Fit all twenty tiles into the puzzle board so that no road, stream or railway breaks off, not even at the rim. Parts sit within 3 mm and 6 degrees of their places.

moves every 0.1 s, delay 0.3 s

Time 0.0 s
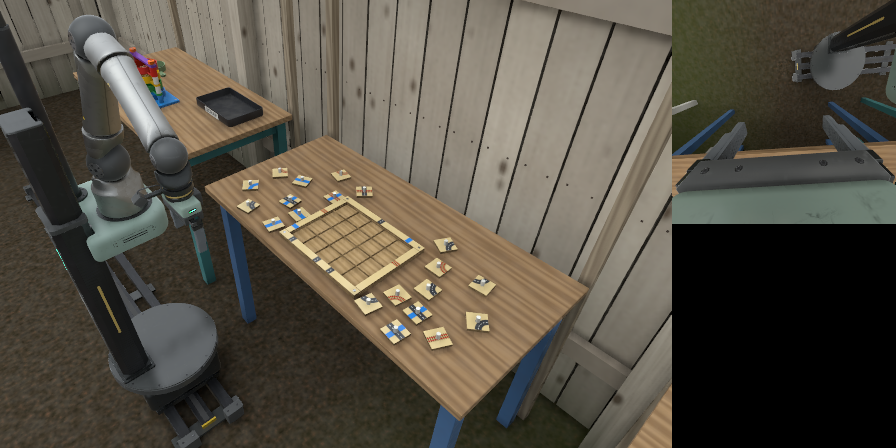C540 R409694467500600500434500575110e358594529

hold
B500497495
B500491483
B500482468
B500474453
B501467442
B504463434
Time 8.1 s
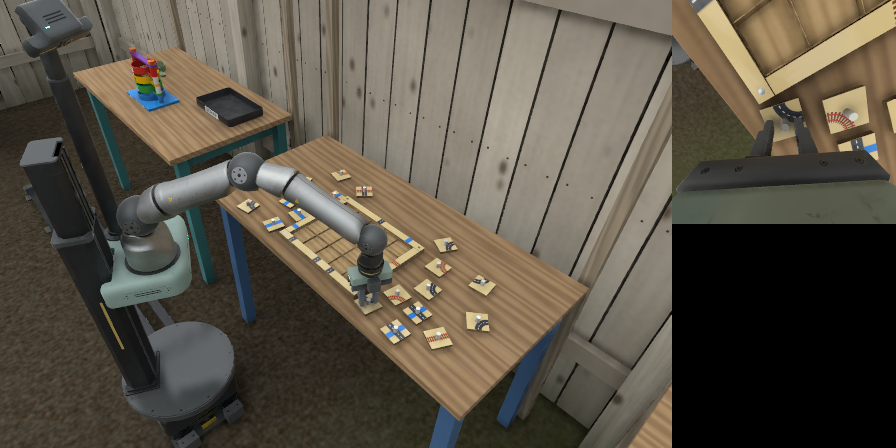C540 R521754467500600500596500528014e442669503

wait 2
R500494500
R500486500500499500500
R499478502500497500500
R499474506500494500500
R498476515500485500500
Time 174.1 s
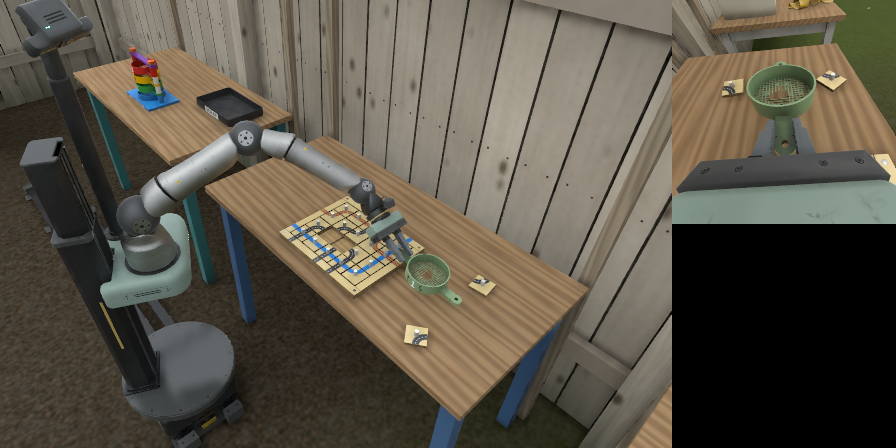C540 R552738496555557439426500433025e436669545

R535501528500493500500
R526500521500495499500
R517501514500496500500
R509499507
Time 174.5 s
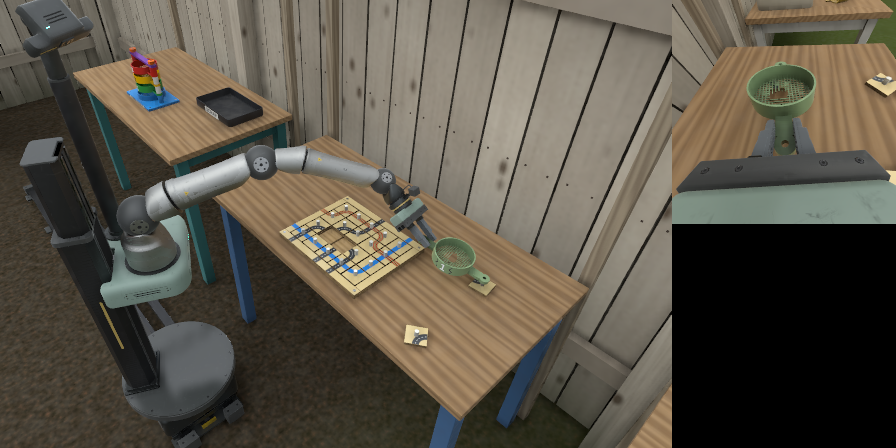C540 R571738511561559447435500424025e445685538

R504500502
hold
hold
hold
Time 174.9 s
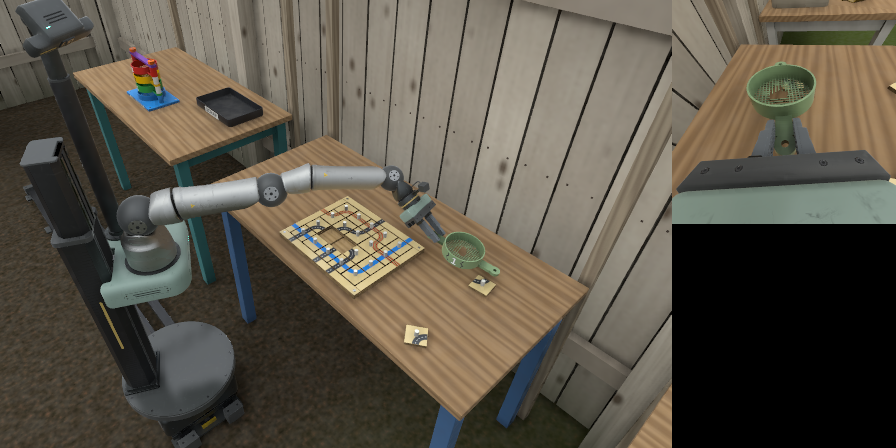C540 R578738517563559450438499421025e451704531

hold
R501504500
R501509500e499501502
R500514500e499498504
R500514501
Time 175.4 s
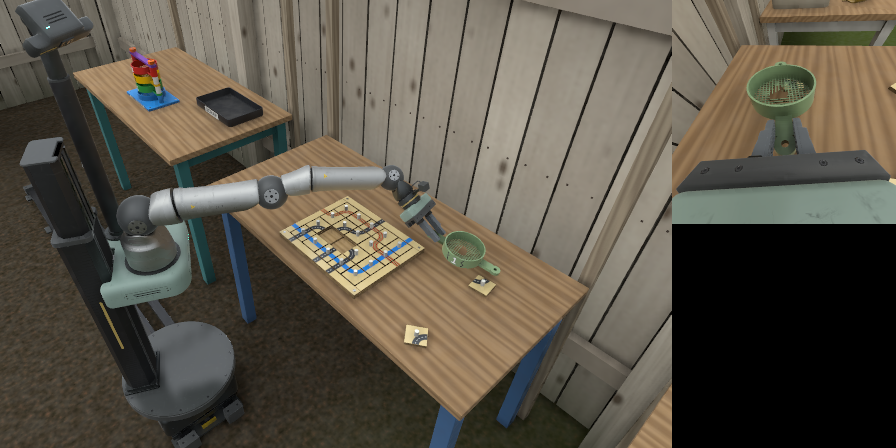C540 R578738517564559450438500421025e451706531

R500514501
R500507500
R499502499
R498502497
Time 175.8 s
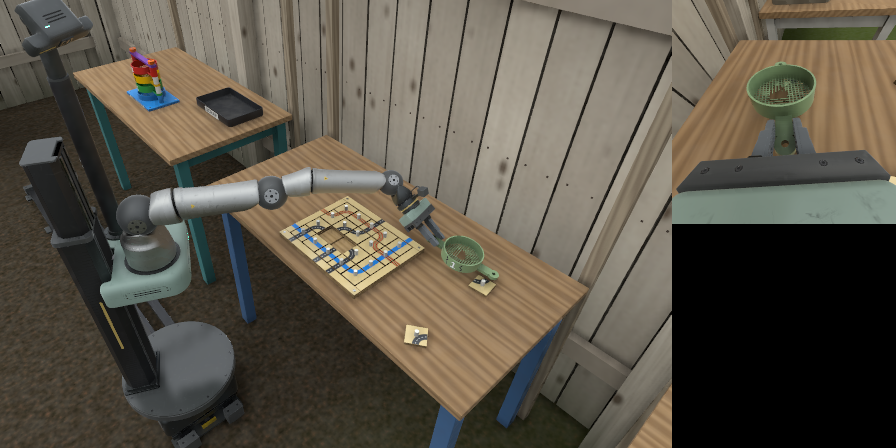C540 R578743517564559450438500421025e451708531

R494499495500501499500
R490499493501503500500
R487499495500506500500
R486500499500509500500
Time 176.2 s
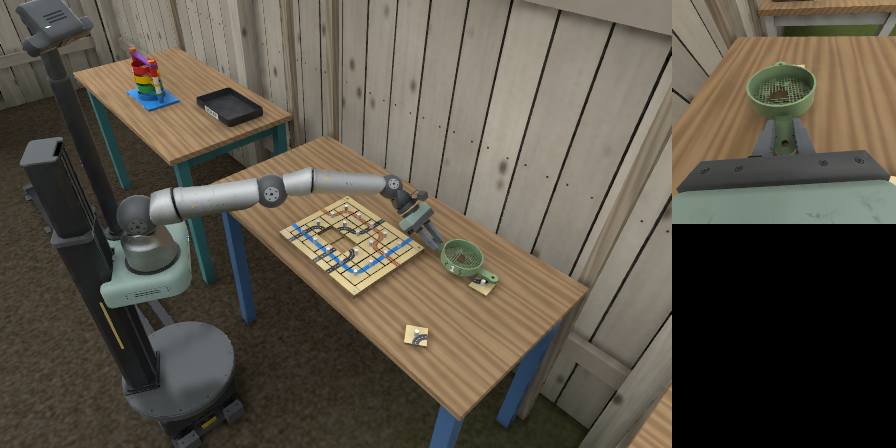C540 R577746516564559450438499421025e451704533

R486500501500510500500
R486500499500509500500
R482500496
R478499494499502500500
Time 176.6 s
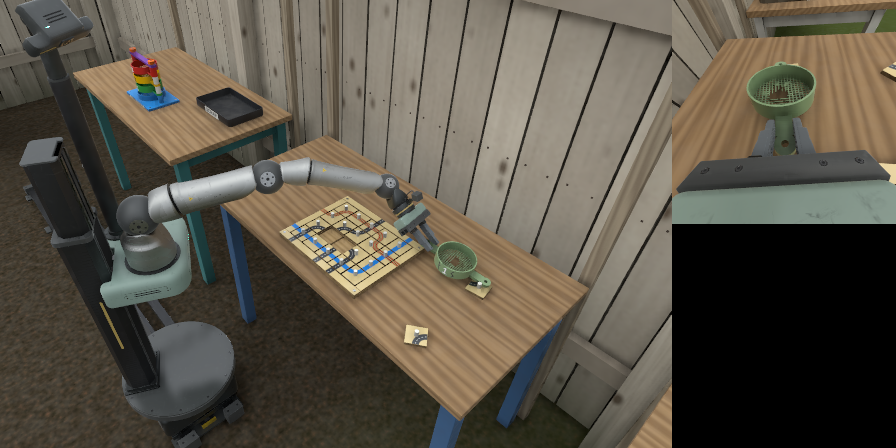C540 R572745514559559445432500427025e448696537

R475499492
R475501491
R475500491
R475499492
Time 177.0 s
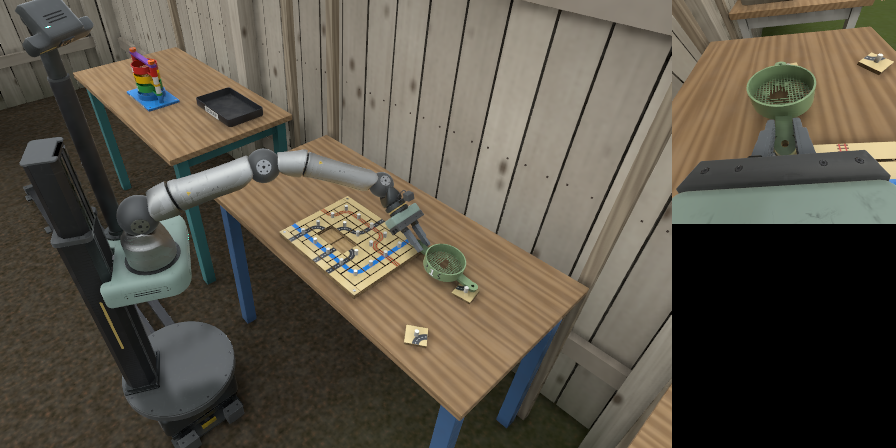C540 R564745513555558440426500432025e445688543

R475500492
R475500491
R475500491
R476499492
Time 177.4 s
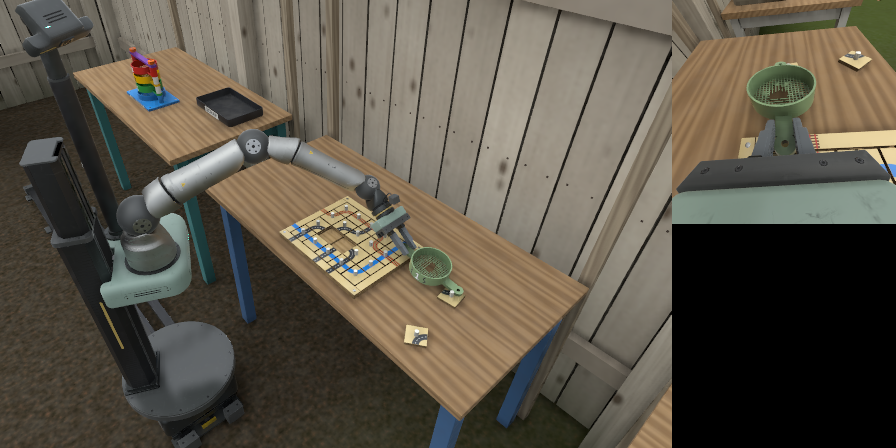C540 R554745509555558440426500433025e438676549

R477499492
R478500492
R482500494
R487500496
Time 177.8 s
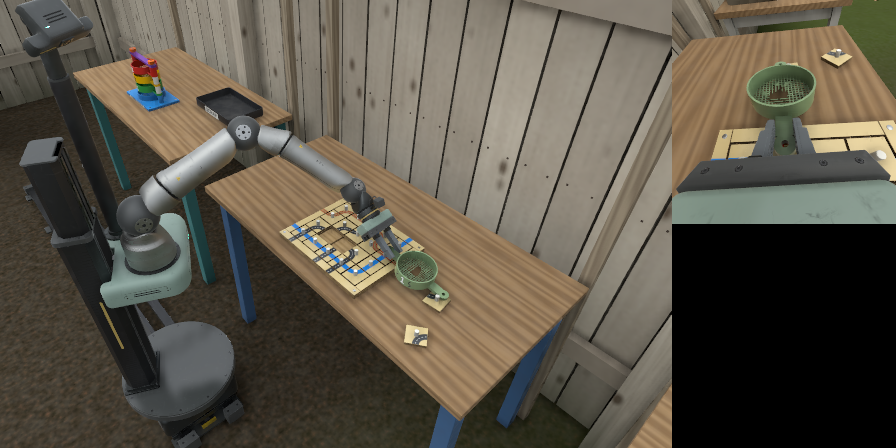C540 R543745505555558440426500433025e432669554

R493500497
R496500498
hold
hold
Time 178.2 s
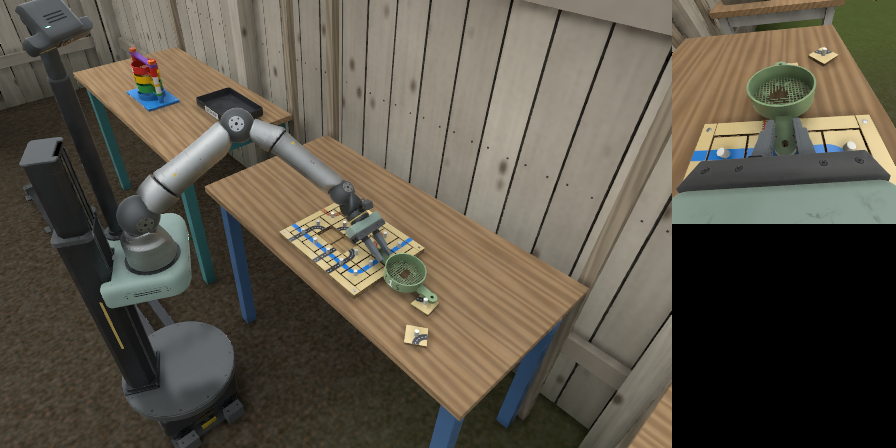C540 R535745503555559440426500433025e427665557

hold
R500494500
R500488500
R500479500
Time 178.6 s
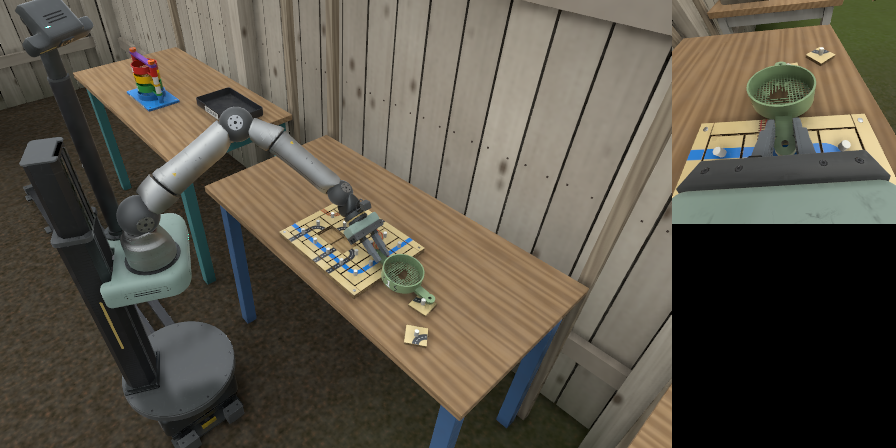C540 R534745502554559440426500433025e427665557

R499472503
R494463511
R489457521499500499500
R482451535498500498500
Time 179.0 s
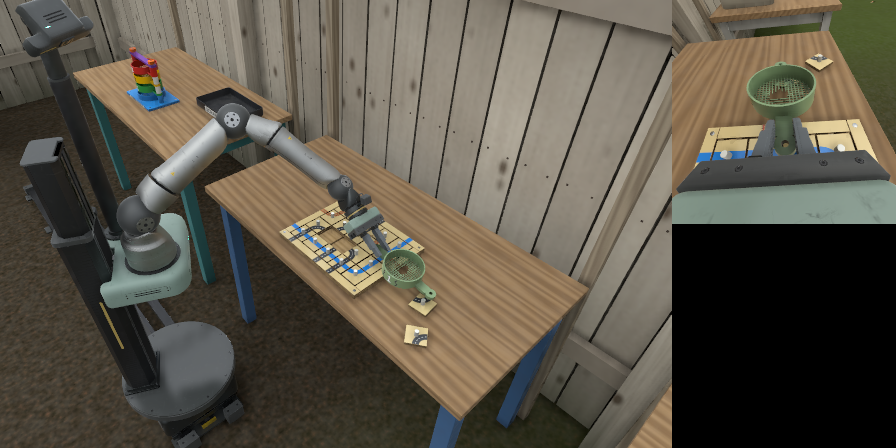C540 R534739502554559440426500433025e425661556

R477449545498500498500e462475513
R473447551498501498500e460477513
R472447553497501498500e461479510
R472449553497501498500e464483508
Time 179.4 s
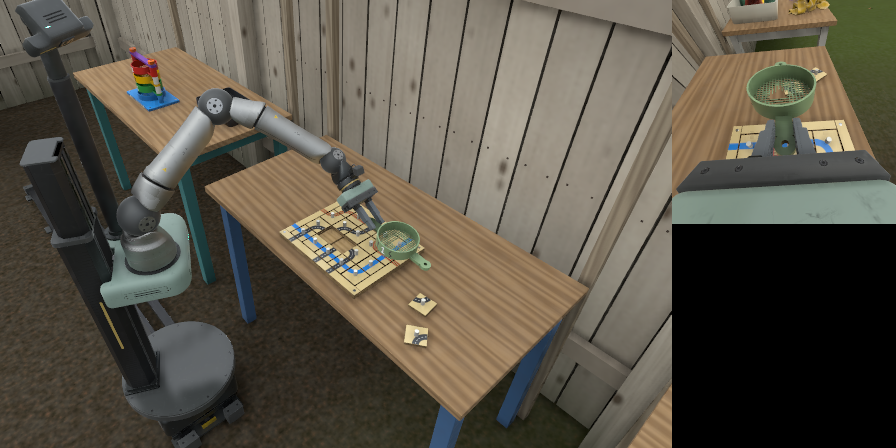C540 R528719514556557439426500433025e415650556

R472451554497501498500e468487507
R472456554497500498500e472491507
R472461554497500498500e476495509
R473470552497501498500e481500512
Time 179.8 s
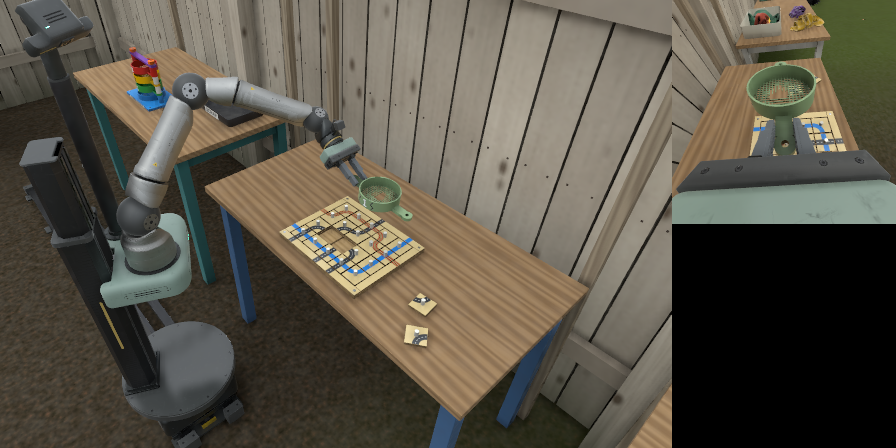C540 R515697537556553437425500434025e398641560

R475478548498501498500e484503513
R480487539498500498500
R485494529
R491499518
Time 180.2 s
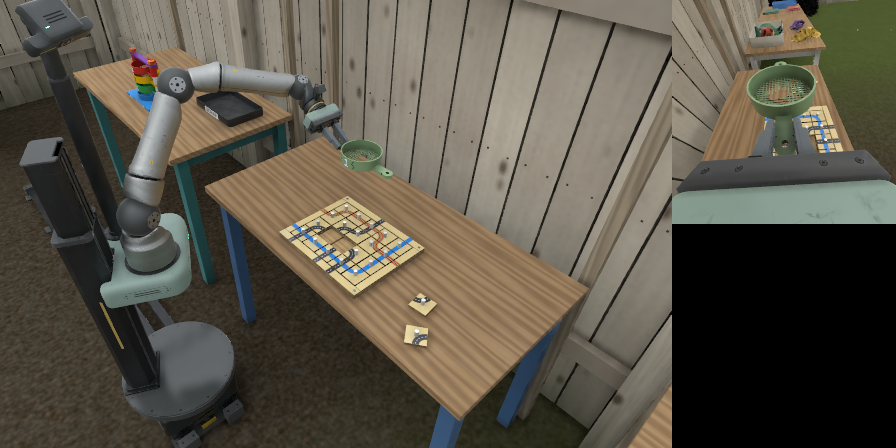C540 R503681560557549434425500434025e387638564

R496500509
hold
hold
hold
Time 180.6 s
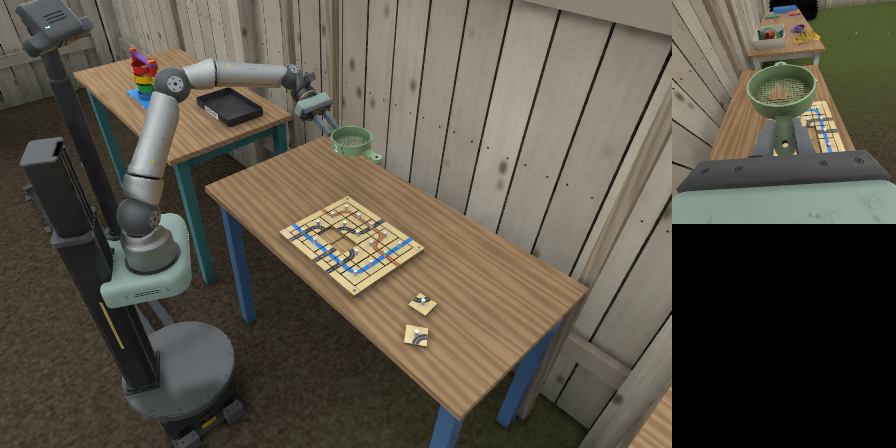C540 R497679571558547434425500434025e383639568

B499501500
B498503500
B497506500
B496509500
B495513500
B493516500
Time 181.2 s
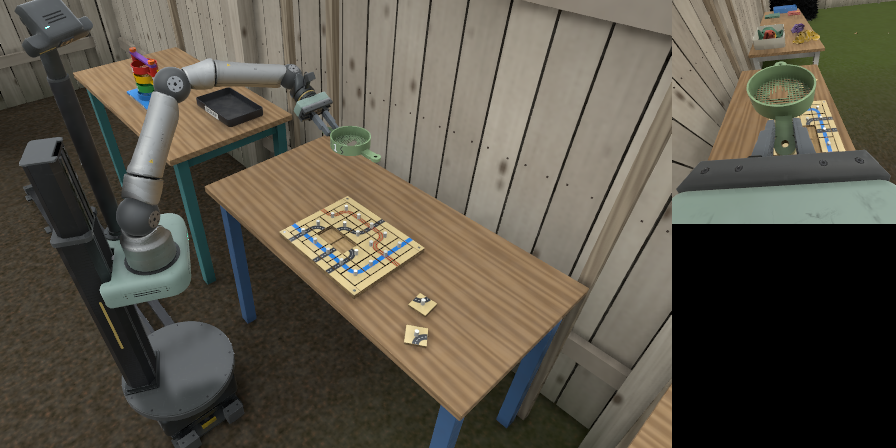C540 R496679571558548434425500434025e383640568

B491518500
B490521500
B489524500
B487528500
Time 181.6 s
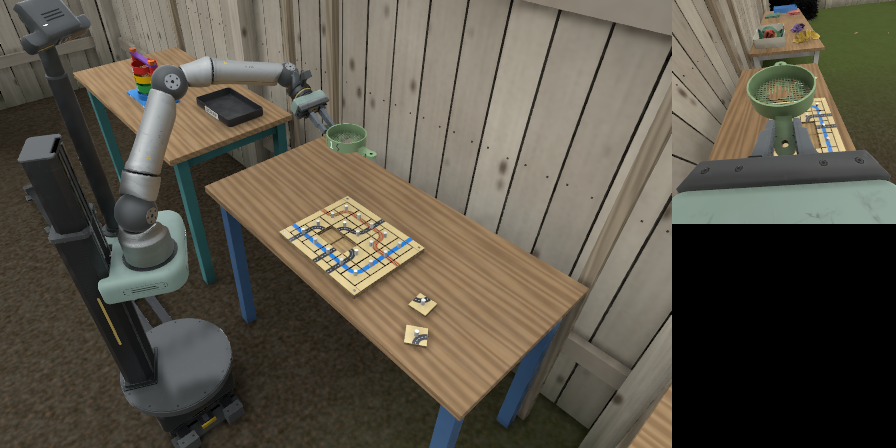C540 R493679576558548434425500434025e379640573

B486530500
B485533500
R500500500 B484536500
B482538500
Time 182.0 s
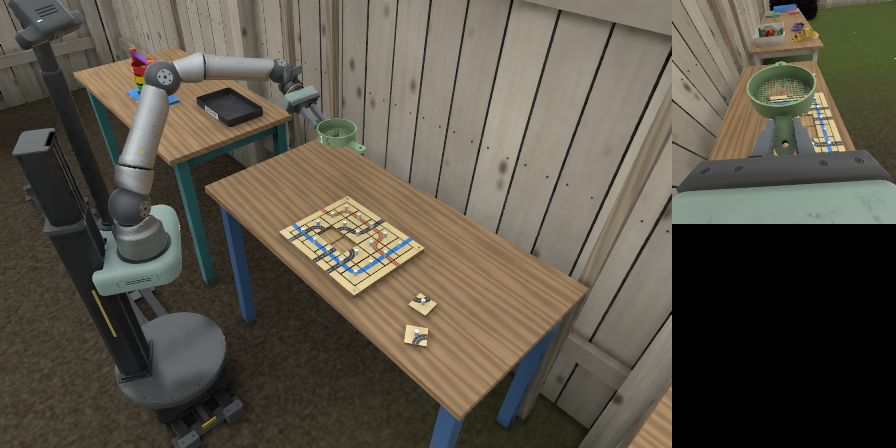C540 R485679584558548434425500434025e372640581

B481541500
B480543500
B479546500
B478548500
